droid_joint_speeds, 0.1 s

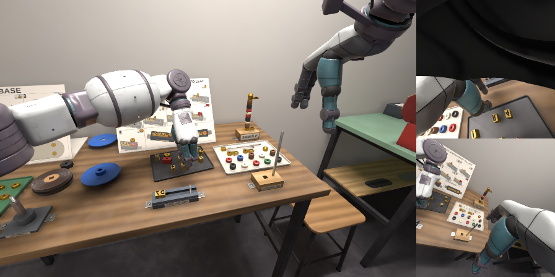R joints 136 58 -67 122 -102 97 -120, 659 -217 282, 0 0 -100, 100 0 0, 119, tips 21 -14 152, 30 130 154, 6 130 155. L joints 127 29 -88 73 128 -103 -101, 758 90 70, -2 0 -100, 87 49 -2, 9, tips 21 -38 153, 24 -79 155, 8 -54 92. Torso joints 288. Camera 267 2 424, 88 2 -48, 3 -100 0

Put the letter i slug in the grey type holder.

[0.02, 0.00, 0.01, -0.01, 0.01, 0.01, -0.01, 0.00, 0.000, 0.000, 0.000, 0.000, 0.000, 0.000, 0.000, 0.000, 0.000, 0.02, -0.49, -0.06, -0.93, -0.01, 0.02, -0.08, 0.93, 0.000, 0.000, 0.000, 0.000, 0.000, 0.000, 0.000, 0.000, 0.000, -0.011]
